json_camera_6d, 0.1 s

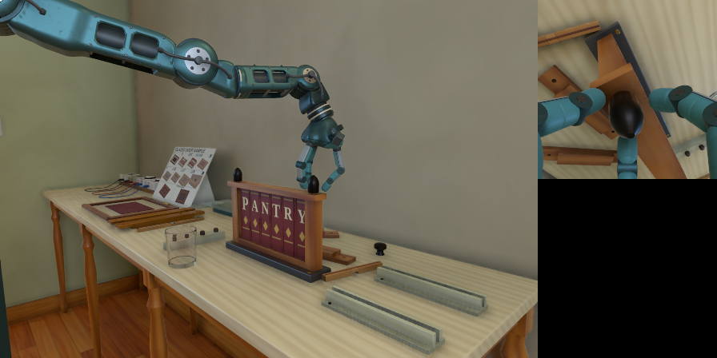R 107 10 898, -18 97 19, -95 -22 24, 43, tips 0 -30 152, 26 15 152, -26 15 152. Base. Camera 364, -2 -99 -13
{"arm": {"position": [0.107, 0.010, 0.898], "rotation": [-0.276, 0.133, -0.952, -0.945, -0.218, 0.244], "gripper": 0.043, "thumb": [0.000, -0.030, 0.152], "index": [0.026, 0.015, 0.152], "middle": [-0.026, 0.015, 0.152]}, "base": [0.000, 0.000, 0.000]}

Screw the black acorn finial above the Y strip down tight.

{"arm": {"position": [0.108, 0.009, 0.898], "rotation": [0.145, 0.124, -0.982, -0.972, -0.168, -0.165], "gripper": 0.027, "thumb": [0.000, -0.021, 0.152], "index": [0.018, 0.010, 0.152], "middle": [-0.017, 0.010, 0.152]}, "base": [0.000, 0.000, 0.000]}
